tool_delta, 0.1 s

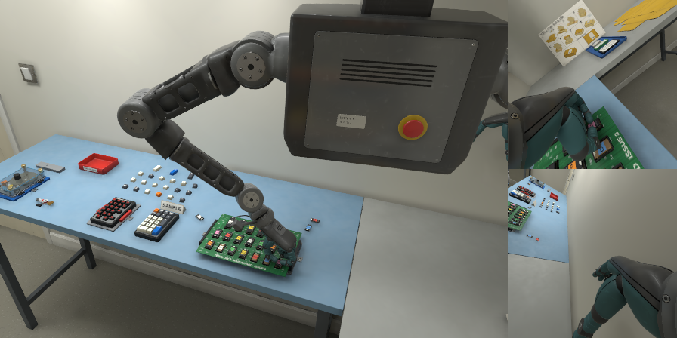R 692 496 941, 1 100 1, -60 0 80, 96, tips 15 -12 123, 21 106 124, 4 106 125, -13 107 122. L 84 781 759, 1 100 0, -91 1 41, 1, tips 17 -34 106, 19 -56 106, 7 -43 74, -10 -40 66. Base. Camera 803, 1 52 85, 100 -1 0

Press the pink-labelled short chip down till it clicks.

R500499500 L500502512499500500499t501494497i501505499m500500497r500500497
